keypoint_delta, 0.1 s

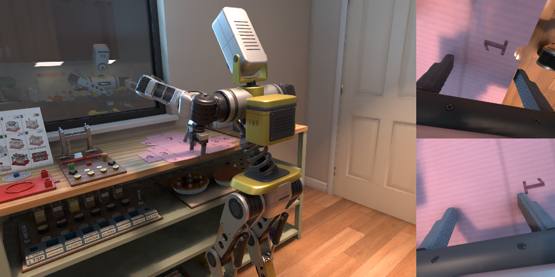R -124 435 1517, -42 86 -30, -57 0 82, 89. L -75 441 1348, -13 97 19, 56 23 -80, 89. Base. Camera 453, -1 27 96, 100 4 0

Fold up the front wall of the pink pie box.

R499518498508502498500502503 L497496504496502508497495506 B500500500
